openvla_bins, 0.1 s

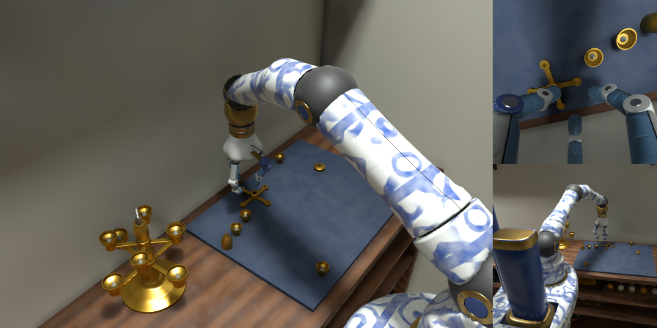R -6 45 1125, 3 80 60, -100 7 -4, 39, tips 0 -28 147, 24 13 147, -24 14 147. Base. Camera 802, -3 -80 -60

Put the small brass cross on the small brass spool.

128 128 128 128 128 128 71 128 128 128 128 128 128 128 128 128 127 117 128
